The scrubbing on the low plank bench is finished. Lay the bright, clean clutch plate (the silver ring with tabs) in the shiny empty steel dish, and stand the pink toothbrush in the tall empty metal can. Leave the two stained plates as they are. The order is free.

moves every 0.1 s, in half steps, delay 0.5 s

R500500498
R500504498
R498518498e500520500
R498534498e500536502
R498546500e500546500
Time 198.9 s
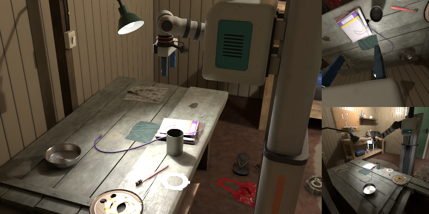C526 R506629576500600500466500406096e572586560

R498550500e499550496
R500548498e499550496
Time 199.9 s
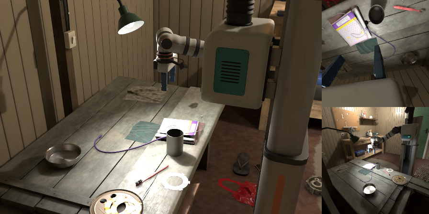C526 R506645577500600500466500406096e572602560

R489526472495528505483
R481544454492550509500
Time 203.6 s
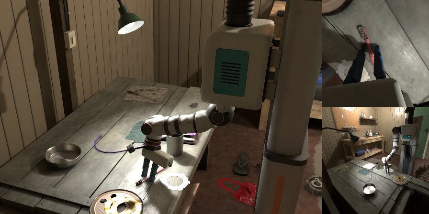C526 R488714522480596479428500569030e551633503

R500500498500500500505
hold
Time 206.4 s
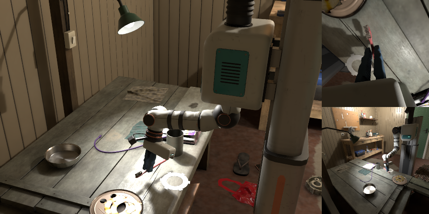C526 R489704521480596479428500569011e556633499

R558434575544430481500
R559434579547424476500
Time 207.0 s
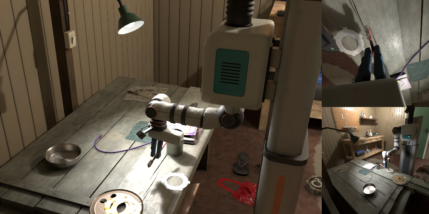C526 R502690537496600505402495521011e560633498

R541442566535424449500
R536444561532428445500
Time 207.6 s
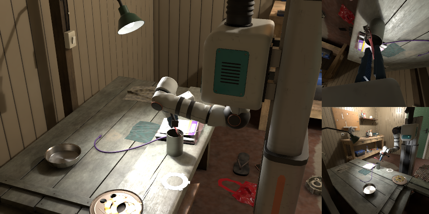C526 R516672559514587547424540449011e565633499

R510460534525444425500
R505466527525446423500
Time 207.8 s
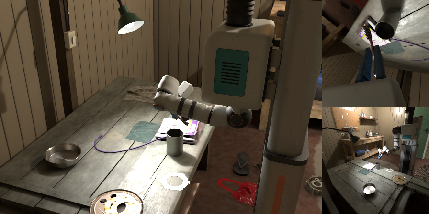C526 R521664566519575563458565436011e566633499

R499472520524450421500
R495480515524454419500
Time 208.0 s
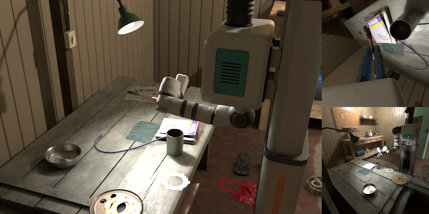C526 R522660570521567572484575435011e569633499

R490490510524458417500
R487500504524462417500
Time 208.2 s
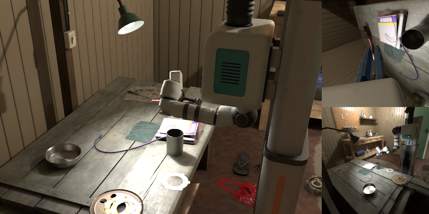C526 R524655575521550584528579446011e571632499

R484512497526468419500
R483522493525472423500
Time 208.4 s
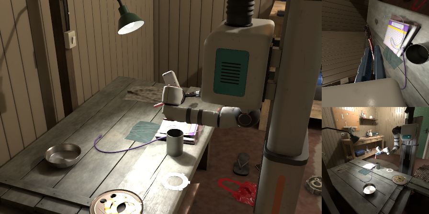C526 R524652577518536591559570460011e573632499

R485522493518478440500
R489516494513486462500
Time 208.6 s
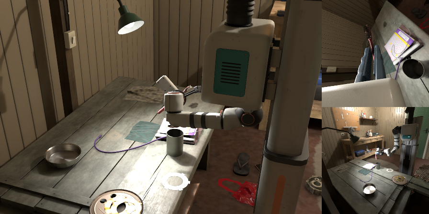C526 R523652577515526596578556473011e575632500

R494508497505494481500
R498502500501498494500
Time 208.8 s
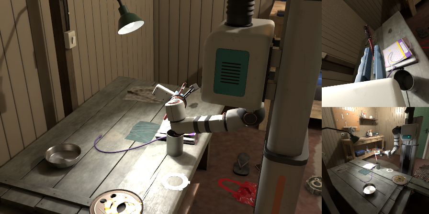C526 R521653577509512599594531488011e577631501

hold
hold
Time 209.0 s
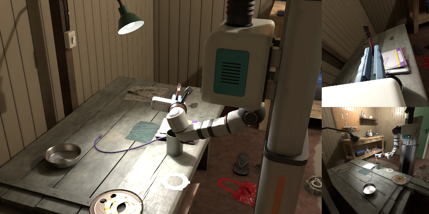C526 R520655577502503600600508498011e577631502

R499514496
R499530492
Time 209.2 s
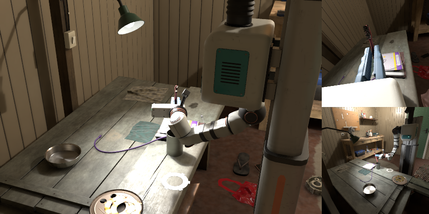C526 R519656576500500600600500500011e577631502

R498552489
R498572487
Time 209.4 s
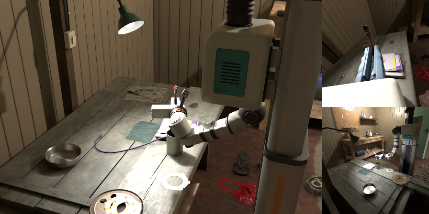C526 R519656576499500600600500501011e577631502

R499582484
R499584484
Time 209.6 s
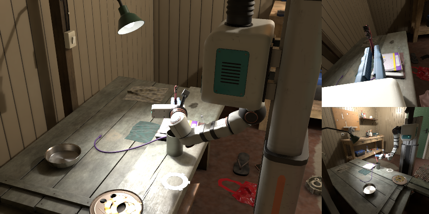C526 R519658576500500600600500500011e577631502

R498574486
R500558490
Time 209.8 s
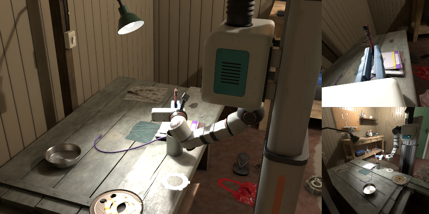C526 R519663575500500600600500500011e575632502

R499538494
R499520496498500500526
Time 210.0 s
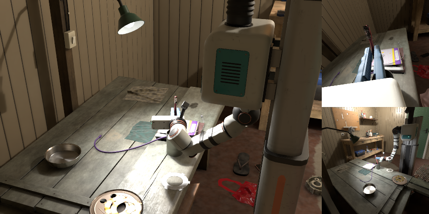C526 R519672573500499600600500500011e570633503

hold
hold
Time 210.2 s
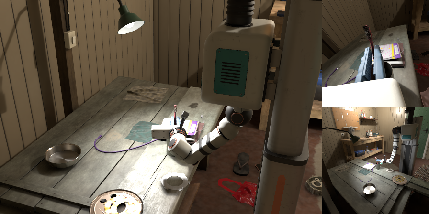C526 R519682572499499600600500501011e564634504

hold
R500500498
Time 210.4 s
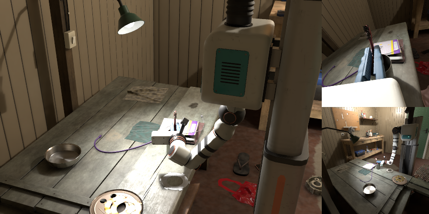C526 R519684571500500600600500500011e560634506

hold
hold
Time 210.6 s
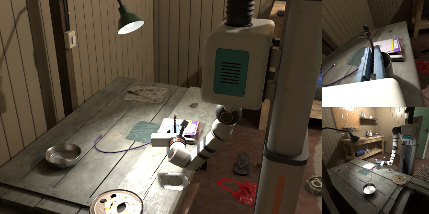C526 R519685571499500600600500501018e559634506

hold
R501496492
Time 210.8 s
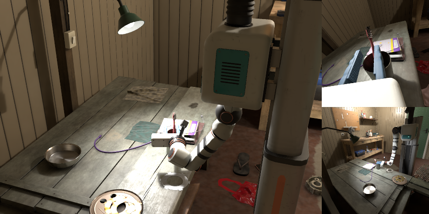C526 R519685571499500600600500501037e559634506

R505490483
R509480469499504504500
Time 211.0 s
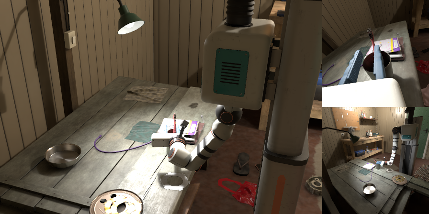C526 R519685571499500600600500501037e559634506

R516472464498510512500
R530466477494524525500
R543466495489538541500
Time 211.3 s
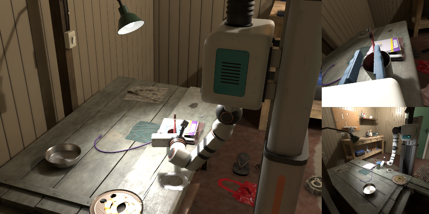C526 R520685570499500600600500501037e560634505

R551478509487550555500
R555492511485560562500
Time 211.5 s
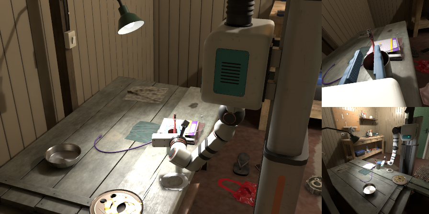C526 R520683567501501600600501499037e562634502

R550508503485564562500
R542520489486566560500
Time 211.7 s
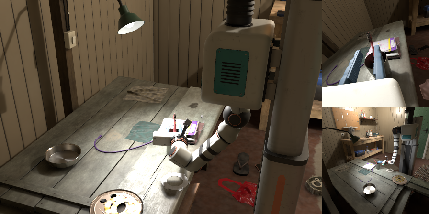C526 R525679565512506599598514487037e566633498

R531530475484570558500
R519540461484572556500
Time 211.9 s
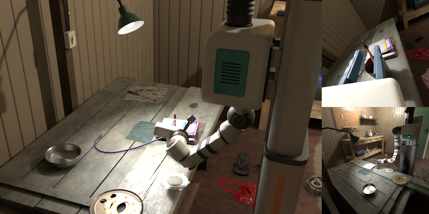C526 R529677566524513596592529473037e567633497

R505546446483574552500
R491548436482574548500
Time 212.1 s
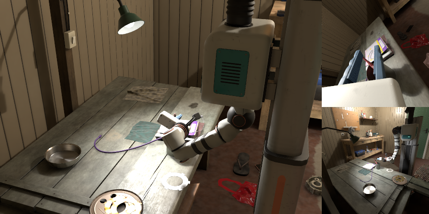C526 R535678566542527587574546451037e566633497

R474548425479574541500
R460548416475574536500
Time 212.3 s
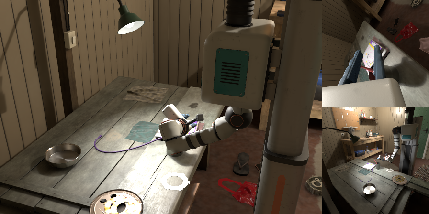C526 R539682563557547568539557428037e564633499

R447542410474572532500
R435536406471572529500
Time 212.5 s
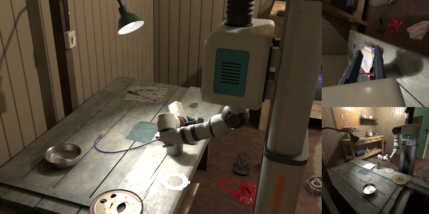C526 R540686559561559553514558420037e562633500

R423530404465568524500
R417522403462564520500
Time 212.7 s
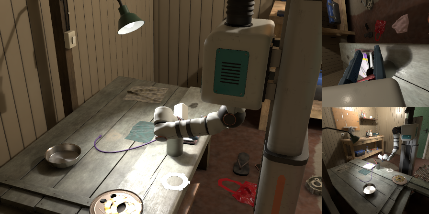C526 R538692551562572530482551416037e559634502

R415516406461558516500
R417514415460550511500
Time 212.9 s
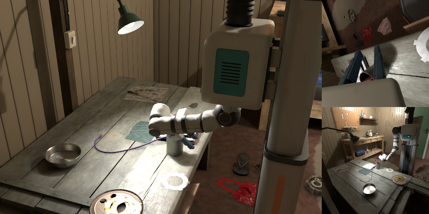C526 R532697541558581507454539420037e555634504

R432524436468538507500
R453532457479526505500
